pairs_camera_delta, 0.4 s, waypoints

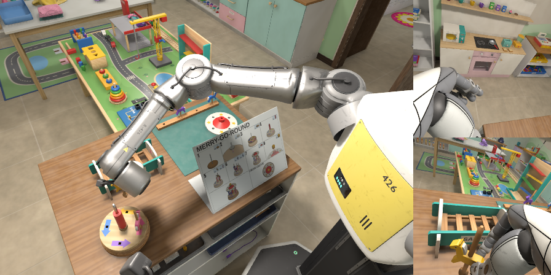R -278 166 945, -30 66 69, -6 -74 67, 1, tips 16 38 134, 17 61 136, 7 49 68, -11 47 60. L -149 225 399, -26 -6 96, 78 -60 17, 104, tips 9 10 133, 25 -112 135, 7 -113 135, -11 -113 131. Base. Camera 1009, 3 -68 -73

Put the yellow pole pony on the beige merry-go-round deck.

R: position x=-6 y=+63 z=+22 rotation rx=-0.4 ry=+1.5 rz=+1.7 grip=-1 thumb thumb_x=-1 thumb_y=+14 thumb_z=-5 index index_x=+2 index_y=-13 index_z=-5 middle middle_x=+0 middle_y=+0 middle_z=+0 ring ring_x=+0 ring_y=+0 ring_z=+0 | L: position x=+0 y=+1 z=-1 rotation rx=+0.0 ry=+0.0 rz=+0.1 | base forward=+0 left=+0 turn_left=+0.0
